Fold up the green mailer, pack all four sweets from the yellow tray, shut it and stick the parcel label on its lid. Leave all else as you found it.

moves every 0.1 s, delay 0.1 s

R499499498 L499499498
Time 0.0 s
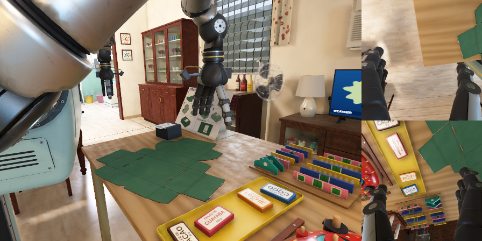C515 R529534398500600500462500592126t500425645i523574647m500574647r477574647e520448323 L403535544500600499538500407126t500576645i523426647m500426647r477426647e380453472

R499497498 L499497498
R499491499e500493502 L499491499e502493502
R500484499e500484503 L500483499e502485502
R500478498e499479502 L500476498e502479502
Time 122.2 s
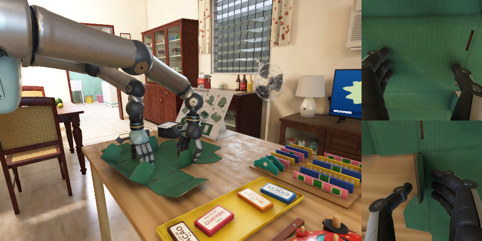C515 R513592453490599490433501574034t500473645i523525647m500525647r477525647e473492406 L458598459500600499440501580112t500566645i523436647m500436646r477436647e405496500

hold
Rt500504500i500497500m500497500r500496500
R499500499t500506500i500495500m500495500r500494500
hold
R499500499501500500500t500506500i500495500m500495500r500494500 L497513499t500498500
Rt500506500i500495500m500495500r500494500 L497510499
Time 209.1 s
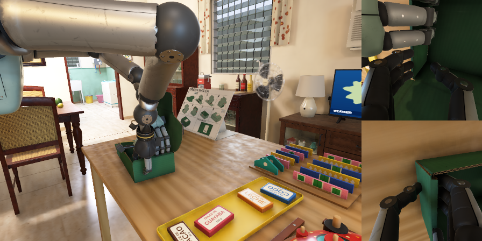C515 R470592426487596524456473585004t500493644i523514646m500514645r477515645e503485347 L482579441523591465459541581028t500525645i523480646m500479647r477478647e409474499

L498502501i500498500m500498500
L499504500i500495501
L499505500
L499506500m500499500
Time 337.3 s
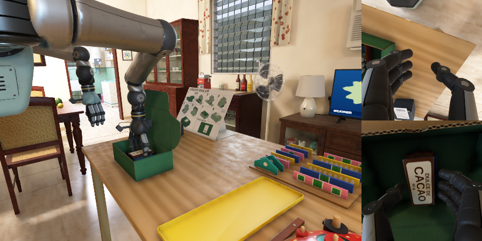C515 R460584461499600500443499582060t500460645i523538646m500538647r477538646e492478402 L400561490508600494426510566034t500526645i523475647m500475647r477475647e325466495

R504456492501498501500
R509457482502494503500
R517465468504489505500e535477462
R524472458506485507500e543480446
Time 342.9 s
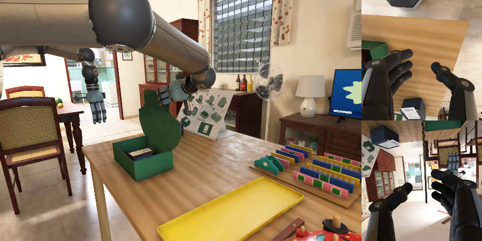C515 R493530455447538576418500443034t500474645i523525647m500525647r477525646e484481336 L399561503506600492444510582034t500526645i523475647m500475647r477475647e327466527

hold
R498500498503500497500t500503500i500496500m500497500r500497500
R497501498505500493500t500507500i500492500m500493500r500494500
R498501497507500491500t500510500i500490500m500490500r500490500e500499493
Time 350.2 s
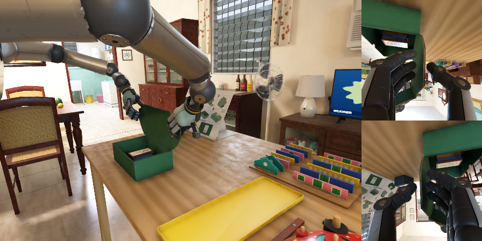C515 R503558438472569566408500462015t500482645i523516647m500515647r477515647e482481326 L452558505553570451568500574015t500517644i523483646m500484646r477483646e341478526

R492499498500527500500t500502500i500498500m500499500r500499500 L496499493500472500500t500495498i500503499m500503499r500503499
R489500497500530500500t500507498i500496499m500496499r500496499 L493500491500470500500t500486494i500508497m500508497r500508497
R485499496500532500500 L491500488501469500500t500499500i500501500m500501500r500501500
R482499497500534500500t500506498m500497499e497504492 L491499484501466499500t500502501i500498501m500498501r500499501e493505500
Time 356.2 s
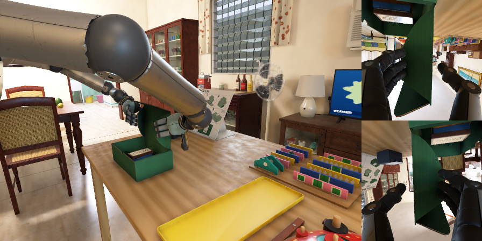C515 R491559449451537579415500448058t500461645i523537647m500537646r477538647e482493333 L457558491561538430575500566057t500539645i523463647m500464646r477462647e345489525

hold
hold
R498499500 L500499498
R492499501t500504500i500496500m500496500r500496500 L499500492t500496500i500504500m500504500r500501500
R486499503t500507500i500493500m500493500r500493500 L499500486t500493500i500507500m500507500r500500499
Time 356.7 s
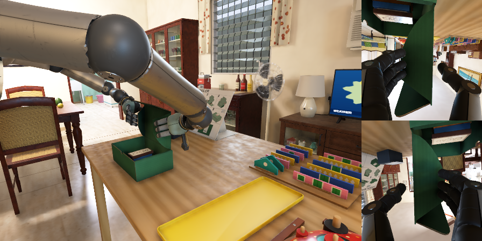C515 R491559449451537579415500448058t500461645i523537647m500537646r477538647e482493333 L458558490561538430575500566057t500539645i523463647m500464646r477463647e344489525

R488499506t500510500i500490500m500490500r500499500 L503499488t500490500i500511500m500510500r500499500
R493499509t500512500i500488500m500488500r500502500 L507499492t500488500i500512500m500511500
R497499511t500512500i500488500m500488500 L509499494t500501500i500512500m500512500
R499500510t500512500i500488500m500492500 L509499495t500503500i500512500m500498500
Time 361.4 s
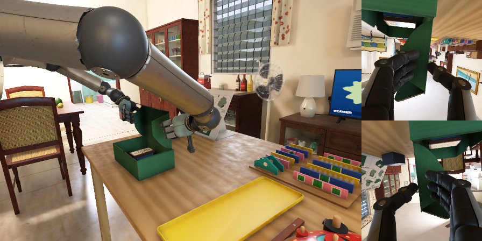C515 R499555437457544578412499452025t500479644i523521646m500522646r477528645e481486324 L446559500563540434572500569028t500523644i523481647m500477647r477472645e333486527

R508446471472513486500t500485501i500514500m500513500r500514501 L442507503507488504500t500507501r500495501
R502449479470510485500t500486501i500513500m500513500r500513500 L447514488508490503500r500500501e449492494
R493457501471502482500t500486500i500513500m500513500r500513500 L457520473509494501500r500502500e462496493
R484463523472493481500t500486500i500513500m500512500r500513500 L464525461510497500500e470506492
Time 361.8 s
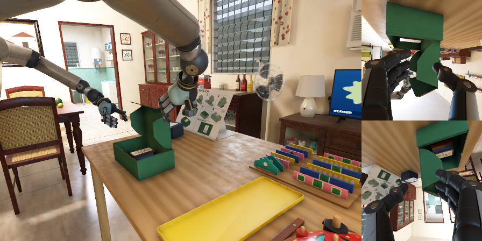C515 R500535429481580557407503464056t500463645i523536647m500537646r477544647e480462321 L423564496571549449561494579040t500530645i523472647m500472647r477468647e310482525

R476468537473487481500t500487500i500513500m500512500r500512500 L467528456510499499500r500503500e474510492
R470472542475485482500t500487500i500512500m500512500r500512500e484445593 L469526458509499499500r500503500
R464478546480487485500t500488500i500511500m500512500r500511500e476457591 L478527454508498499500r500503500e495515496
R461486547486491490500t500491500i500508500r500507500e473475580 L491529453507497498500e511523500
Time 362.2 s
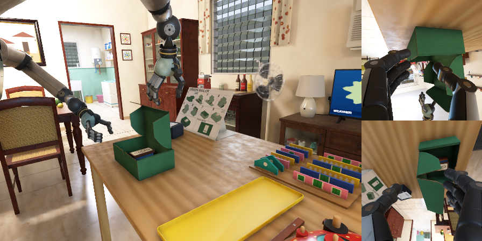C515 R489523446495597523417509445085t500448645i523551647m500551647r477559647e475440357 L411577478573555459559482579040t500530645i523472647m500472647r477471647e302487522

R461496547493495495500r500502500e476491566 L506531455506497498500
R462502548r500499500e478500556 L519531457504497499500
R468513541r500498500 L522528463502497499500
R472522532r500497500 L519523469502498499500
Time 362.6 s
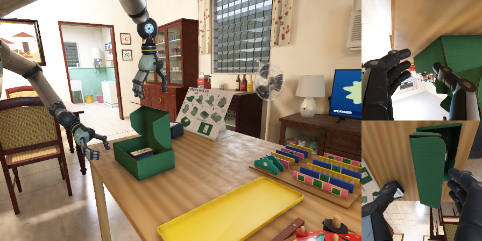C515 R474525466499599516420508441094t500444645i523555647m500555647r477560647e466439381 L417590461576555465554476580040t500530645i523472647m500472647r477472647e317501523

R482517518r500497500 L511513481502498499500
R493505505r500497500 L503504493
Rr500497500 L499502498i500497501
Li500495502
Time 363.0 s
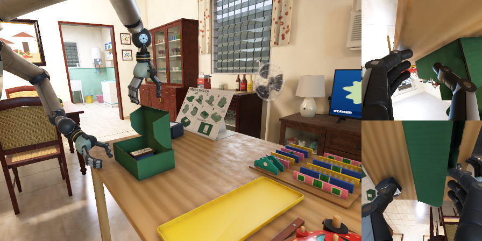C515 R469529471499599516420509441094t500443645i523555647m500555647r477557647e465442386 L419593456577555468553474581040t500530645i523476645m500472647r477472647e322506521

Li500494502
R500500499 Li500492502
hold
R500499497 Li500491503
Li500490503
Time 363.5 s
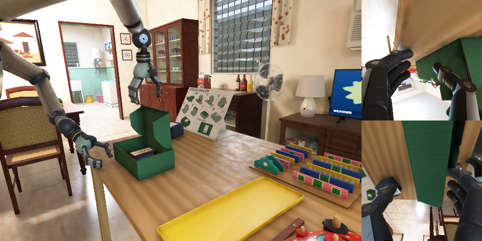C515 R469530472499599516420509441094t500443645i523555647m500555647r477556647e465442386 L419593456577555467553474581040t500530645i523476645m500472647r477472647e322506521

hold
Li500489503
Li500488503
R499507498 L501502500t500497500i500498502m500504500r500503500
R495524498 L505502504t500493500i500504501m500507500r500506500
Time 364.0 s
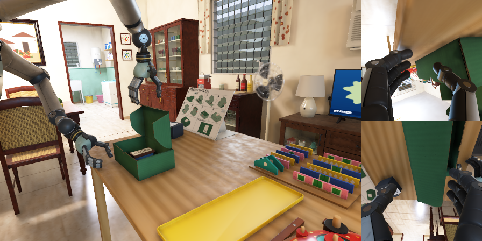C515 R469530471499599517420509441094t500443645i523555647m500555647r477556647e466443386 L419593456577555468553474581040t500530645i523475646m500472647r477472647e322506522

R493537497500499500500 L510502507t500490500i500508501m500510500r500509500
R493539498 L513502510t500488500i500510501m500511500r500511500
R494530497 L510501509500499500500t500495500i500504501m500506500r500505500
R491515494 L505500505t500495500i500504500m500505500r500505500
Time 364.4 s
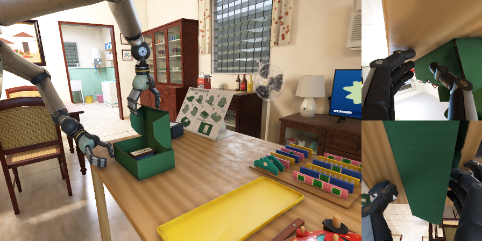C515 R467545471498599516420509440094t500443645i523555647m500555647r477556647e468451387 L423593459577555467553475581020t500520645i523483647m500482647r477481647e324506522

R489502491 L501500502t500497499m500502499r500501499
R488498489 Lt500492497i500504498m500505498r500504498
R487500489 Lt500486495i500507498m500508498r500507498
R486502488499500501500 Lt500486494i500508497m500508497r500508498
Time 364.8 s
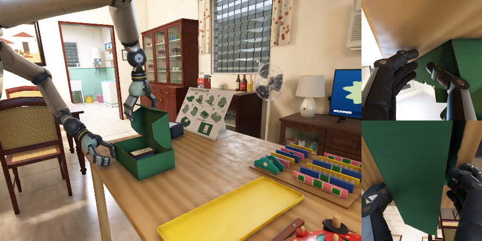C515 R462547468499599517420509440095t500442645i523555647m500555647r477556647e470451385 L424594460577555468552475582010t500515644i523487646m500487646r477485645e324506522

R485504486498500502500e501499498 Lt500490496r500506499
R482505485498500503500 Lt500507504i500496502m500495502r500498502
R481507484497500504500t500502500
R481511484497500504500 Lt500509504
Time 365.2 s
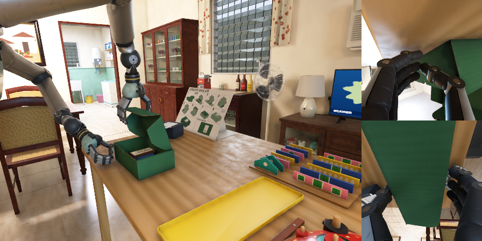C515 R455549463496599514420505440097t500441645i523555647m500555647r477556647e471451383 L424594460577555468552475581001t500508642i523491645m500490645r477489645e324506522

R482514485498499504500t500503501 Lt500506502i500497501
R484516486t500504501 Lt500504501m500499500r500499500
R488513489499500501500 Lt500504501
R493507494
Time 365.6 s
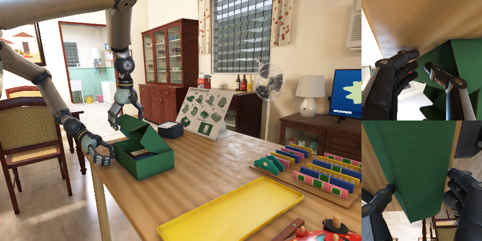C515 R448555457492599512420500440096t500442645i523555647m500555647r477556647e472455382 L424594460577555468552475582011t500515645i523487647m500486647r477487647e324506522

Rt500504500
hold
Lt500502500
hold
R499500498499501501500t500501500i500498500m500497500r500498500
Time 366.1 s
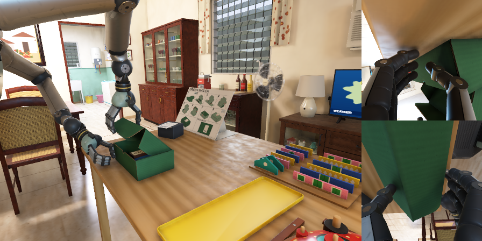C515 R447556456492599511420500440095t500443645i523555647m500555647r477556647e472455382 L424594460577555468552475582013t500517645i523486647m500486647r477486646e324506522

R499500500498502503500t500500501i500494500m500494500r500494500 Lt500501500
R499501501498502503500t500500501i500491500m500490500r500491500
R500503500500501501500i500489500m500489500r500489500 Li500499500
R501505499502501497500t500501500i500488500m500488500r500488500 Lt500500499
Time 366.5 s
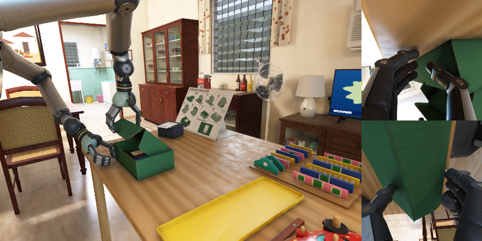C515 R446557457489599509419496442089t500442645i523549647m500549647r477550647e472457383 L424594460577555468552475582013t500517645i523486647m500486647r477486646e324506522

R501508499505500494500i500488500m500488500r500488500 Lt500499500
R500509499507500491500i500488500m500488500r500488500
R500510499508500489500i500493500m500488500r500488500
R500510499509500487500i500502500m500488500r500488500
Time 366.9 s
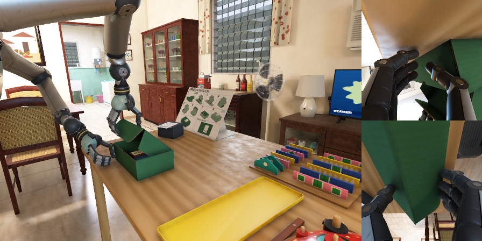C515 R447560457500598517419510442076t500441645i523539647m500535647r477536647e473457383 L424594460577555468552475582012t500516645i523486647m500486647r477486646e324506522

R500510498510500486500m500501500r500488500e498500504
R500509498511500485500t500514500i500497499m500499499r500499499e496501508
R500508499511500485500m500502499e495504511
R500507499511500486500t500511500m500499499e493506514
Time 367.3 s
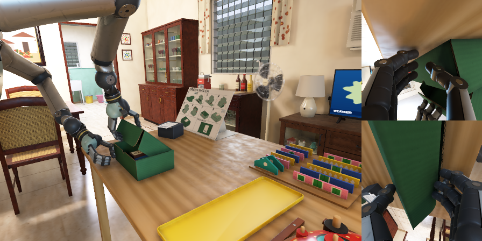C515 R448564457520593532424535446068t500446645i523538646m500531646r477527646e471458386 L424594460577555468552475582012t500516645i523486647m500486647r477486646e324506522

R500506499510500487500t500508500i500495500m500496500r500498500
R500505499508500488500t500506500m500493500r500498500
R500504499507500490500i500496500
R500504499507500491500t500505500i500496500m500494499r500499500
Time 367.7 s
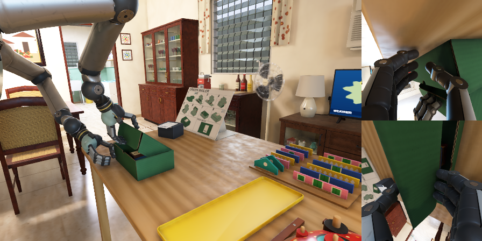C515 R448566458537582543432556452059t500452645i523533646m500529646r477528646e468461392 L424594460577555468552475581012t500516645i523486646m500486647r477486646e324506522

R500504499507500491500t500506500m500497500r500498500
R500505498506500492500t500506500m500496500
R499506498505500493500
R498507497504500494500i500497500
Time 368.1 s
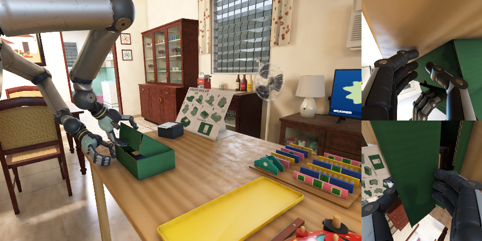C515 R448568458546573550440567457058t500454645i523532646m500529647r477526646e464465398 L424594460577555468552475581012t500516645i523486646m500486647r477486646e324506522

R497508497504500495500
R497508497503500497500
R496507496501500499500 Li500500501
R496505496t500506500r500499500
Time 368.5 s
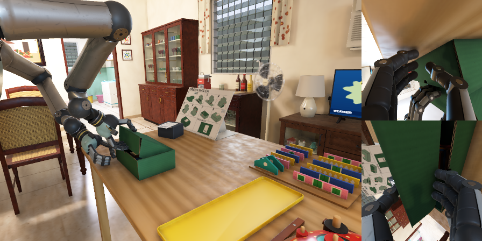C515 R447572457550568553444573460056t500454645i523531647m500528647r477526646e461470402 L424594460577555468552475581012t500516645i523486646m500486647r477486646e324506522

Rt500508500i500496499
hold
Rt500510500i500494499m500495499r500498500
Rt500512500i500493499m500494499r500497500 Li500499500
R499500498498500502500t500507500i500496499m500496499r500498500
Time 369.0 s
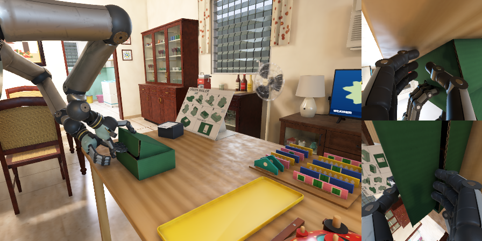C515 R446573457550568553444572460057t500454645i523532647m500528647r477524646e461471403 L424594460577555468552475581012t500516645i523487647m500486647r477486646e324506522

R499501498495500505500t500501500i500499500m500499500r500501500
R499501498494500509500t500497500i500503500m500502500r500502500e511487487
R496502496493500511500t500496500m500503501r500503500
R494503495492500511500t500496500i500503500m500503500r500503500 Li500499500
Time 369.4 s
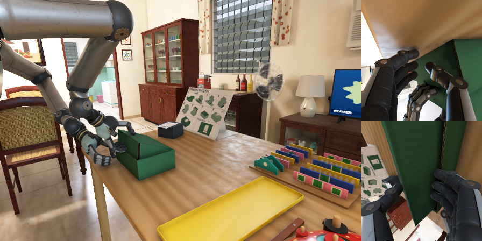C515 R445574456544576548437564456056t500455645i523531647m500528647r477525646e465466398 L424594460577555468552475581012t500516645i523486647m500486647r477486646e324506522

R492505494491500512500i500503500m500503500
R492505494492500511500t500496500i500505500m500505500r500505500
R493504494493500511500t500493500i500511500m500511500r500511500
R494505495493500510500t500493500i500512500m500514500r500515500
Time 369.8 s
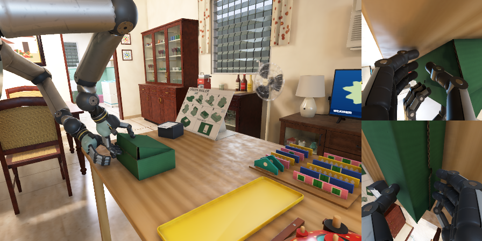C515 R442576454530587538428547449066t500448645i523535647m500532647r477528646e469466392 L424594460577555468552475581012t500516645i523486647m500486647r477486646e324506522

R496507496494500509500t500495500m500513500r500516501
R497509496495500507500
R498509497496500505500r500506500
R498508497497500504500t500501500
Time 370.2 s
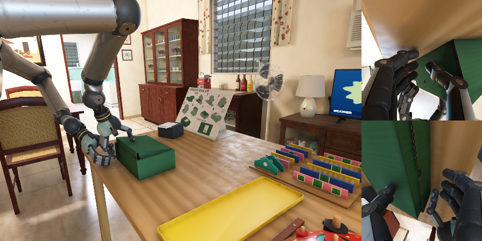C515 R440579452520593531423534446086t500441645i523546647m500545647r477545647e470468390 L424594460577555468552475581012t500516645i523486647m500486647r477486646e324506522

R498508498 Li500498500
R499507498t500502500
R499505498
R499503498t500503500
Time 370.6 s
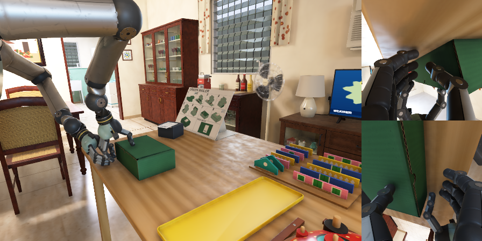C515 R440583452517594529422531445088t500441644i523546647m500546647r477546647e471470390 L424594460577555468552475581012t500516645i523486646m500486647r477486646e324506522

hold
Li500499501
Rt500503501
Rt500503501
R499493498t500510501i500497500m500498500r500497500 L499493498t500503500i500496501m500497500r500497500
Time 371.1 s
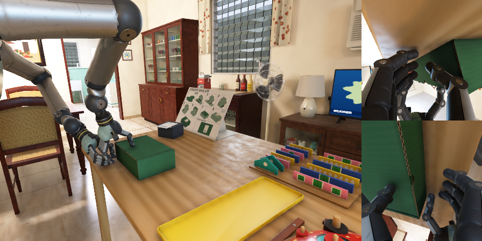C515 R439583452517594529423531445087t500441644i523546647m500546647r477546647e471470390 L424594460577555468552475581012t500516645i523486646m500486647r477486646e324506522

R497479497t500513501i500494500m500494500r500494500 L497477497t500506500i500492501m500494500r500493500
R496464495500501501500t500515500i500491500m500491500r500490500e500474494 L496460496t500508500i500491500m500491500r500491500e486479505
R497455491500503501500t500513500i500489500m500489500r500489500e500466490 L494447495i500494499m500493500e482472505
R505457488499507501500t500510500i500488500m500488500r500488500 L495444496498499499500e478472504
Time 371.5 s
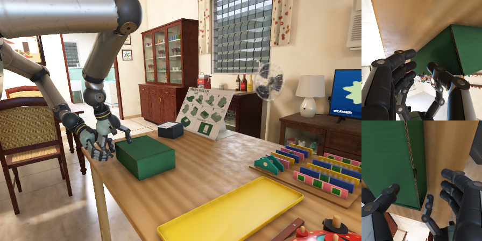C515 R438572451517594529422531446069t500454645i523540647m500540647r477539647e471460387 L423582459577555468552475581024t500521645i523478647m500480647r477480646e318497524

R519469484499515503500t500508500i500488500m500488500r500488500 L499450501495496499500e479478501
R534481481498523506500t500508500i500495500m500494500r500495500 L505461509489491499500e482484500
R545491478498528507500t500510500i500495500m500495500r500495500 L511475519482486499500
R552497476498532507500t500511500i500496500m500496500r500497500 L516485526477483499500
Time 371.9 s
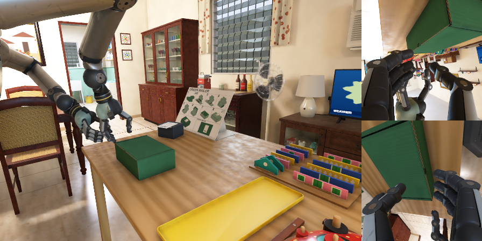C515 R448560443518596523409525467048t500463645i523529647m500529647r477528647e475454375 L423562462580551469544484589029t500524645i523477646m500477647r477477647e310490524

R553499476498533508500t500504499i500496499m500496499r500496499 L518492530474480498500
R553498476498533508500t500501500i500499500m500499500r500499500 L519496533473478498500
R552498475498533507500t500502500i500499500m500499500r500499500e508504472 L519497533472478498500
R552499474497533507500t500506499i500498500m500498500r500498500e506504476 L520496532472478497500
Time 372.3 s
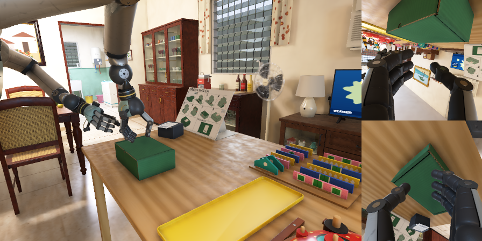C515 R471560433515598512402513515039t500469645i523525646m500526647r477525646e480456360 L432559476589539477515521597029t500524645i523477646m500477647r477477647e310493523

R553499475497533507500t500514496i500493498m500493498r500494498e505506480 L520496532472478497500
R552498476498532507500t500502500i500499500m500499500r500500501e504508484 L520496532473478498500
R550498477498531507500i500502500m500501500r500501500e503507489 L520496533473478498500
R545499479498528506500t500496502r500503501e502507495 L520495532472478498500
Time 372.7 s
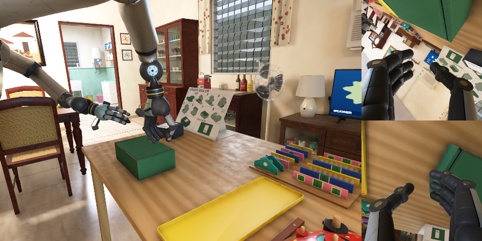C515 R494560422507600503420503559028t500477644i523522646m500522646r477523646e482459352 L441557490595531493487559580029t500524645i523477646m500477647r477477647e314497523

R539499482499524505500e501506499 L519495532472477498500
R528499486499517503500 L519495532473478498500
R514498492499509501500 L520495532473478498500e518502502
L520494533472478498500
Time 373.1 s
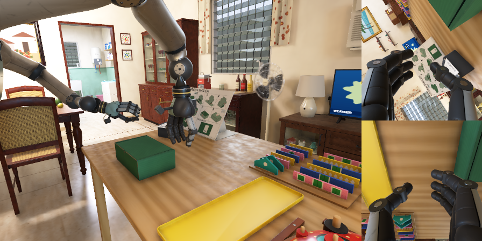C515 R509559415500600500442500581033t500473645i523525646m500524646r477525646e482461350 L450556505595530512468586540029t500524645i523477646m500477647r477477647e320499524

L520494532472478498500
L520495532473478498500
L519495530474479498500
L517494528475480499500
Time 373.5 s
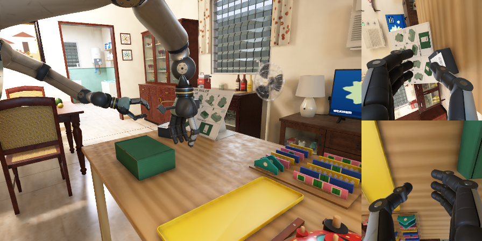C515 R509559415500600500443500582033t500473645i523525646m500524646r477525646e482461351 L459555520589536528465593492029t500524645i523477646m500477647r477477647e328500524

L514495524479484499500
L511496518485488499500e516497501
L505498509492493500500
hold
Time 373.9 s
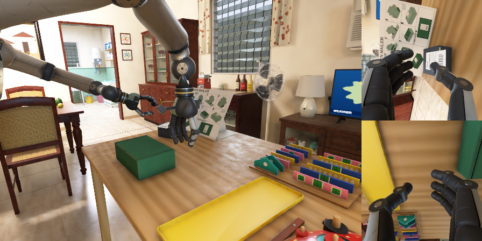C515 R509559415500600500442500582033t500473645i523525646m500524646r477525646e482461351 L465553530582544536471587459029t500524645i523477646m500477647r477477647e333499524

L499498499
hold
L499499499
L499501499
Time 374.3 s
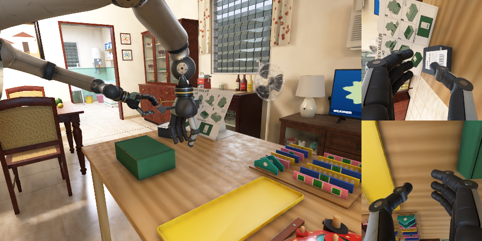C515 R509559415500600500442500582033t500473645i523525646m500524646r477525646e482461351 L465553530582545536471586458029t500524645i523477646m500477647r477477647e333499524

L501513499503500498500
L503529498505501496500
L504539498507501495500
L504540499508500495500
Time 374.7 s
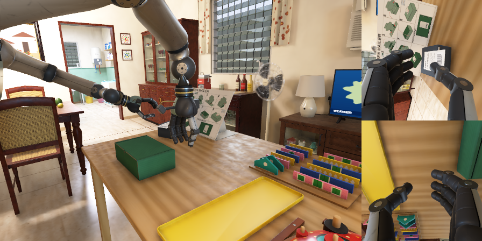C515 R509559415500600500442500582033t500473645i523525646m500524646r477525646e482461351 L467562530584540537474589463029t500524645i523477646m500477647r477477647e336506522

L504539501508500494500e521528486
L505537503508500494500e523525485
L508529508507500495500
L510520514506500496500
